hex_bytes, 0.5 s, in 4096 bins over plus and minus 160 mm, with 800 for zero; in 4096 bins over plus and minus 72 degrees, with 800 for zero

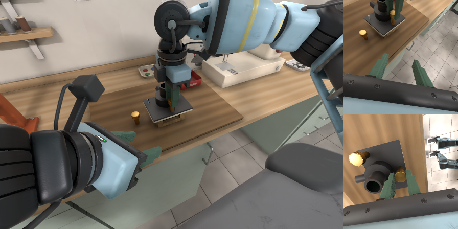R 1 281 350, 0 100 0, 42 0 -91, 25. L -58 246 165, 39 68 62, 84 1 -54, 56. Base. Head -29 45. Camera 1308, 0 70 71, 100 0 0

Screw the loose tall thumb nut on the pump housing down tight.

7FB8028007FE7FD2D1A318008008008008008007D4800800800800800
